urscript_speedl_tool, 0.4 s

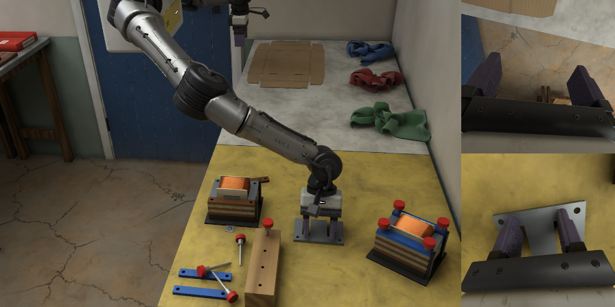R 182 774 846, -5 96 -29, -99 0 17, 50. L 16 614 1815, 0 100 0, -13 0 -99, 94. Base. Camera 793, -2 54 84, 100 4 0

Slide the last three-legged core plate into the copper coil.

speedl(in_tool([0.000, 0.000, 0.000, 0.00, 0.00, 0.00]), a=5) # right
rq_move(224) # right
speedl(in_tool([0.000, 0.000, 0.000, 0.00, 0.00, 0.00]), a=5) # left
rq_move(0) # left
set_base([0.000, 0.000, 0.000])
